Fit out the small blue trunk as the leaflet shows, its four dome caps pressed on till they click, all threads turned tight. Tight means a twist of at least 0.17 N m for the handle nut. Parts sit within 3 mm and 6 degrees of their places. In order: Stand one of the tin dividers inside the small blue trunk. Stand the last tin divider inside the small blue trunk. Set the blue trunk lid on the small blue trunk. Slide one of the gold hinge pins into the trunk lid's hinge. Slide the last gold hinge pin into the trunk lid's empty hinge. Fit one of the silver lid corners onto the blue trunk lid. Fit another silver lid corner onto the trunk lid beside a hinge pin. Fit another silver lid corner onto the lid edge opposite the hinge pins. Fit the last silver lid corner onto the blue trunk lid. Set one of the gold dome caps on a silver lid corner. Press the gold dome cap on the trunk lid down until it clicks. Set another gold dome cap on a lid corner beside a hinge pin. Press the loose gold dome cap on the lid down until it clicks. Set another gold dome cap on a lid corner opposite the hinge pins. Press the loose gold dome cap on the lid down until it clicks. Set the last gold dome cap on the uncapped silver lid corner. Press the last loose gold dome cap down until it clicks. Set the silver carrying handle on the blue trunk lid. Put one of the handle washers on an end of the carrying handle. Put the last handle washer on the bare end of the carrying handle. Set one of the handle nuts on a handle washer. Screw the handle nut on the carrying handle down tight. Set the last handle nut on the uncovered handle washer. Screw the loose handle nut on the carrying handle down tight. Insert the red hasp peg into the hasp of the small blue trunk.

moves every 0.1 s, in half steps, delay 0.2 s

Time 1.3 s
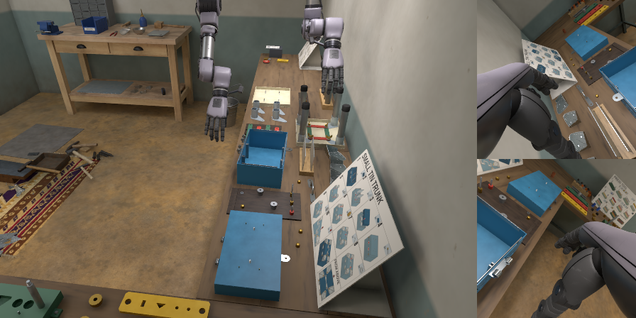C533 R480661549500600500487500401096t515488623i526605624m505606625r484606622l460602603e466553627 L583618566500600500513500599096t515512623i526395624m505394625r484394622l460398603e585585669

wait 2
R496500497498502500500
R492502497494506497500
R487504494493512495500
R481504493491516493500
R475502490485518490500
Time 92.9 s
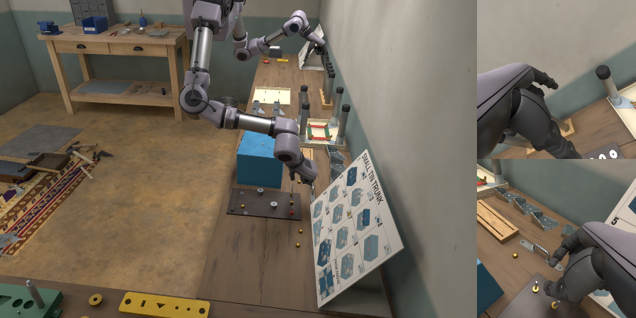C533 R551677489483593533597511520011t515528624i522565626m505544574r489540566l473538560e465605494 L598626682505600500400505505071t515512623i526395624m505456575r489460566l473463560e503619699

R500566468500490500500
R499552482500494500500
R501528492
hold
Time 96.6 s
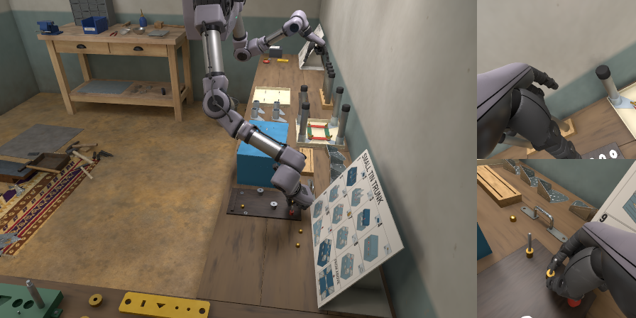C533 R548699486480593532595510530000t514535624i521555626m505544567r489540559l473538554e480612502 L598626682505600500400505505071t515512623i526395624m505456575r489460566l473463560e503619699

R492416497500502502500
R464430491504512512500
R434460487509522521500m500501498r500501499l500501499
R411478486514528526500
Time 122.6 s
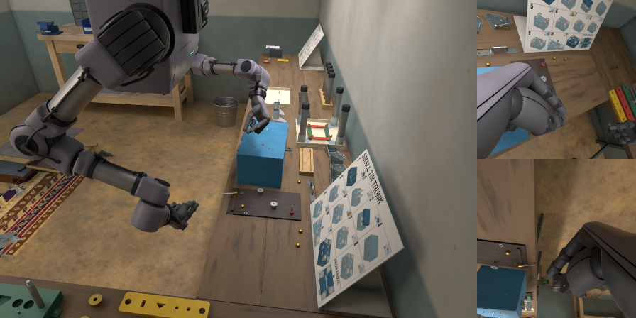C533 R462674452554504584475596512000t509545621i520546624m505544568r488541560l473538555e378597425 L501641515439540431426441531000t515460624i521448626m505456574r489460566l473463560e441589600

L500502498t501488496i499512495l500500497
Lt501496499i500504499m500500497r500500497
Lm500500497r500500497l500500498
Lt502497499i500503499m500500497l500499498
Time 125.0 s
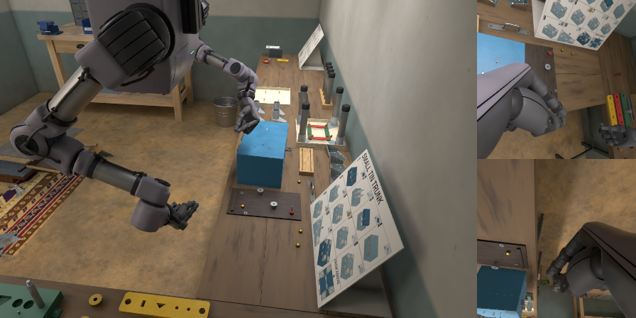C533 R462674452554504584475596512000t509545621i520546624m505544568r488541560l473538555e378597425 L497642516443535426428435525000t513461624i521452625m505456573r489460565l473463559e441584603

hold
hold
Ri500503501
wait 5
Rt501500500
hold
hold
hold
hold
Lt500497499
hold
hold
Lt501497499
Lr500500499
Lm500500499l500499499
hold
hold
hold
hold
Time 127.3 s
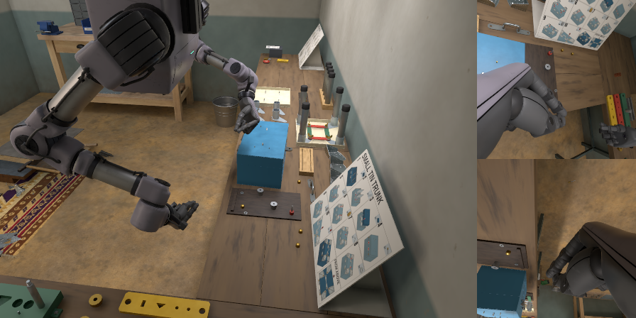C533 R462674452554504584475596512000t509545621i520546624m505544568r488541560l473538555e378597425 L497642516443535426428435525000t513461624i520452625m505456571r489460563l473462558e441584603

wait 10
Rt501501500
hold
hold
hold
Lt501496499
hold
hold
Lt501497499
hold
hold
hold
Lt501496499i500499500m500500499r500500499
hold
Ll500500499
hold
Lt501497499i500498500
hold
hold
Lt501496499
hold
hold
hold
Lt501497499
hold
hold
hold
Lt501496499
hold
Lm500500499
hold
Lt501497499
Ri500501500
hold
hold
Lr500500499
hold
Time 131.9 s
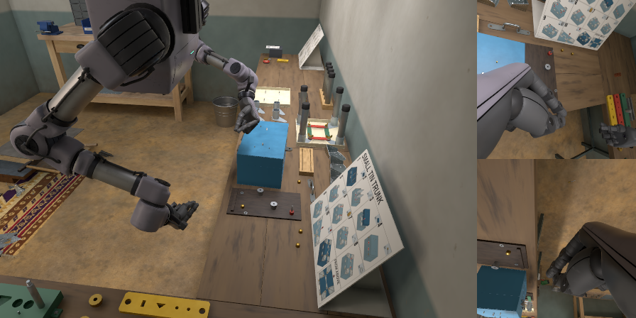C533 R462674452554504584475596512000t508545621i520545624m505544568r488541560l473538555e378597425 L497642516443535426428435525000t513461624i520452625m505456570r489460562l473462557e441584603

hold
hold
hold
Ll500500499
hold
hold
hold
hold
hold
hold
hold
hold
hold
Li500498500
Li500498500
Li500498500
Li500498500
Li500498500
Li500498500
Li500498500
Li500498500
Li500498500
Li500498500
Li500498500
Li500498500
Li500498500
Li500498500
Li500498500
Li500498500
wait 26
Lt500497498
hold
Li500498500
Lt501496499i500498500m500500499r500499499
Li500498500l500500499 B496499494
Li500498500m500500498 B490498484
Li500498500m500500499r500500499 B483496472
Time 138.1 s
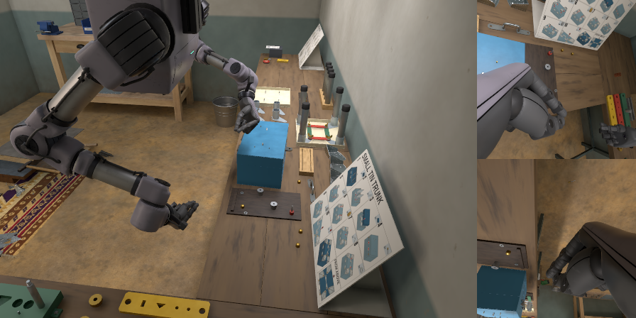C533 R462674452555504584476596512000t508545621i520545624m505544568r488541560l473538555e377597426 L497641516442535426428435525000t512461623i520452625m505456569r489459561l473462556e441584603

Li500498500 B475494461
Li500498500 B469493451
Li500498500 B463493443
Li500498500 B458492435
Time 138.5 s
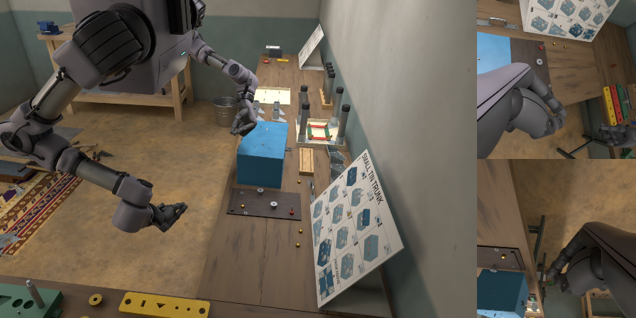C533 R449674449564504577477596514000t508545621i520545624m505544568r488541560l473538555e362597432 L491641509435535433431435533000t512461623i520452625m505456568r488459561l473462555e445585601

Li500498500 B455491430
Li500498500 B453491427
Li500498500 B452492424
Li500498500 B451492422
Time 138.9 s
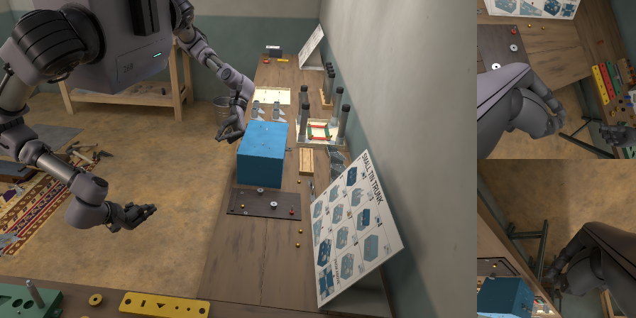C533 R423674447578504562480596519000t508545621i520545624m505544568r488541560l473538555e335597449 L477642497422535448440435547000t512461623i520452625m505456568r488459561l473462555e451585597

Li500498500 B451491423
Li500498500 B453491426
Li500498500 B456492431
Li500498500 B460493437
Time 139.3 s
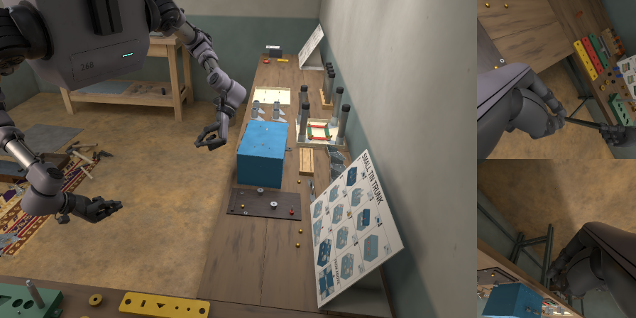C533 R395674453591504542485596523000t508545621i520545624m505544568r488541560l473538555e310597475 L459642489412535468453435560000t512461623i520452625m505456568r488459561l473462555e457585592

Li500498500 B465493444
Li500498500 B471494454
Li500498500 B477495463
Li500498500 B484496475
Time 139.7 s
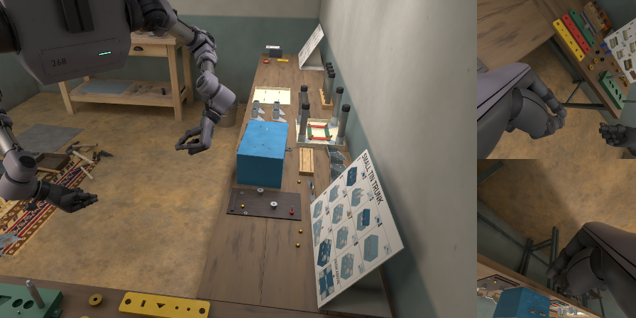C533 R376674461596504526490596525000t508545621i520545624m505544568r488541560l473538555e296597497 L446642485408535483463435567000t512461623i520452625m505456568r488459561l473462555e461585587

Li500498500 B491497486
Li500498500
Li500498500
Li500498500
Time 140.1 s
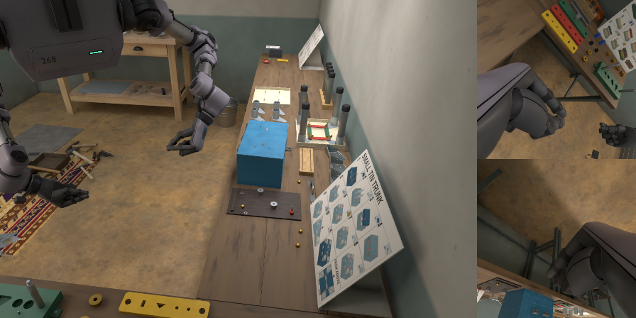C533 R370674464598504521491596526000t508545621i520545624m505544568r488541560l473538555e292597504 L441642484407535488467435569000t512461623i520452625m505456568r488459561l473462555e462584585

Li500498500
Li500498500
Li500498500
Li500498500
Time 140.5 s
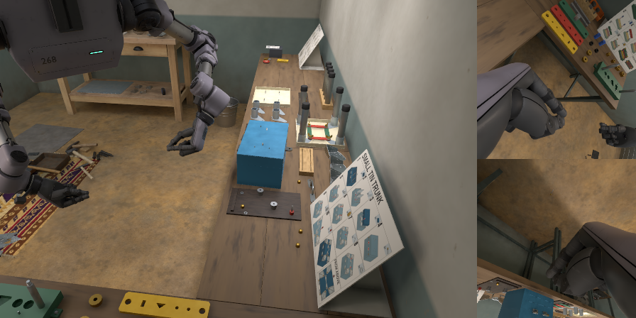C533 R371674463598504521491596526000t508545621i520545624m505544568r488541560l473538555e293597504 L441642484407535488467435569000t512461623i520452625m505456568r488459561l473462555e462584585

Li500498500
Li500498500
Li500498500
Lt501499500i501496501
Lt501506501i501485504
Lt498528503i504463504m500500502r500500502l500500501
Lt501542502i505453501m500500505r500501504l500500502
Lt501544498i504460497m500500505r500501505l500500504
Ll500501504
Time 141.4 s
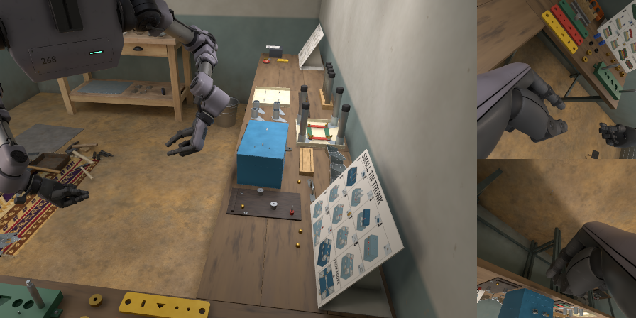C533 R371674463598504521491596526000t508545621i520545624m505544568r488541560l473538555e292597504 L441642484407535488467435569032t512486627i523421629m505456571r489459562l473462556e462584585

Lt501513496i501486496
Li501493498m500500501
Lt501502500
hold
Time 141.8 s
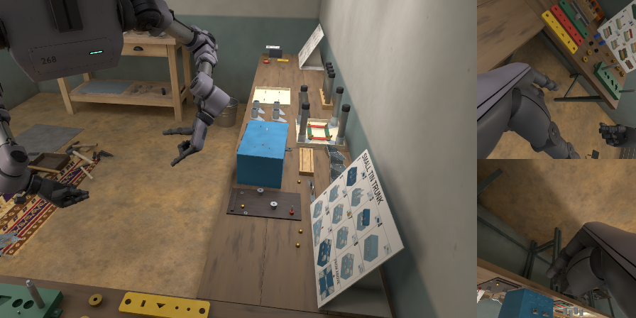C533 R371674463598504521491596526000t508545621i520545624m505544568r488541560l473538555e292597504 L441641484407535488467435569072t514513622i526395625m505456574r489460566l473463560e462584585

Li500501500
Lt501498501i500504502
L504512505500502490500t500495502i499507502
L506530512501504478500t500492502i499510501
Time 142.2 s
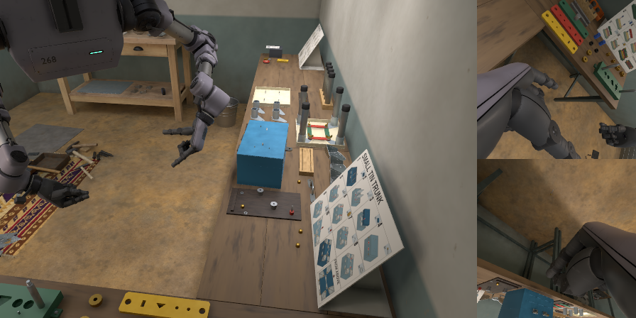C533 R371674463598504521491596526000t508545621i520546624m505544568r488541560l473538555e292597504 L441642484407535488467435569072t515513623i526395625m505456574r489460566l473463560e462584585

L509552522501508466500t500490501i499510500
L511568529501510453500t500489501i499506499
L511578531503512444500t500490500i499506497
L510580533503512444500i499508493
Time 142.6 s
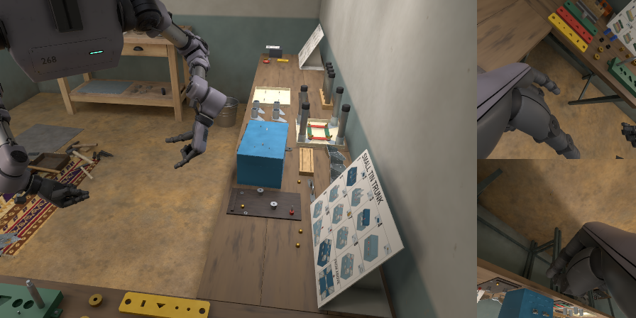C533 R371674463598504521491596526000t508545621i520546624m505544568r488541560l473538555e292597504 L444653489418557493455445570055t515503625i525408626m505456574r489460566l473463560e447593586

L511578531503512444500t500497496i499509488
L514582534504512442500t500495492i499509486
L510582533503512444500t500492488i499509491
L510584533504512442500t500491487i499509496
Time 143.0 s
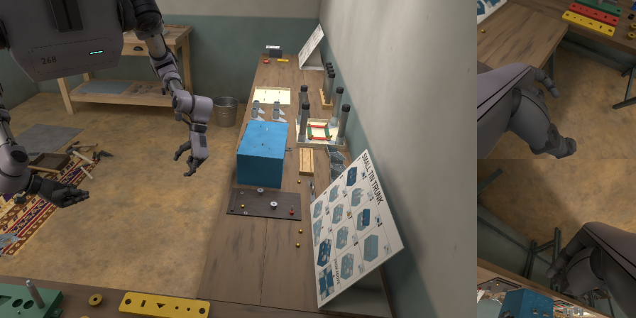C533 R371674463598504521491596526000t508545621i520546624m505544568r488541560l473538555e292597504 L448671496448585500443465574040t515494622i524421614m505456574r489460566l473463560e414604580

L510584536504512442500t500490491i499510499
L509584534504512442500t500490496i499505500
L507584530503512447500t500489499i499505500
L505588524501510456500t501495499i500503500
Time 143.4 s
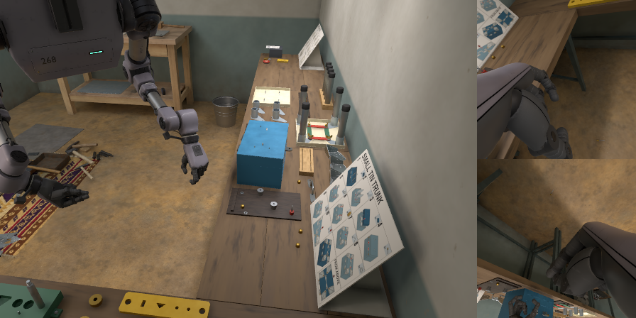C533 R371674463598504521491596526000t508545621i520546624m505544568r488541560l473538555e292597504 L452690503486599505440488579022t515481609i523432610m505456574r489460566l473463560e392605572

L500590513499508472500
L494590501499506489500t500499500
L491590496498504499500
L489588494499504502500t500497500
